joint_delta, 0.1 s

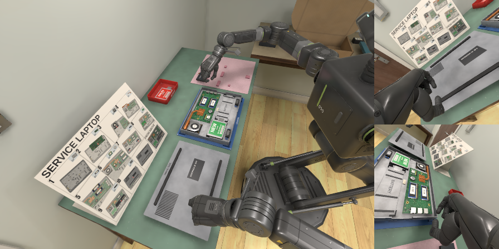R joints 90 81 -78 99 105 -55 -24, 504 -380 70, 4 5 -100, 79 62 7, 6, tips 18 32 107, 18 62 108, 6 44 74, -10 41 66, -21 39 60. L joints 86 61 -70 95 77 -59 12, 595 299 70, 5 -2 -100, -92 38 -6, 11, tips 17 -28 106, 18 -66 108, 7 -43 74, -10 -40 66, -22 -39 59. Torso joints 182. Base. Camera 637 473 697, 0 -66 -76, -100 3 -3

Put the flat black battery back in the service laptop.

R496527499513444525589501t500499500i500500500m500500500r500500499l500500500 L500500500500500500500501t500500500i500500500m500500500r500500500l500500500 B500500500
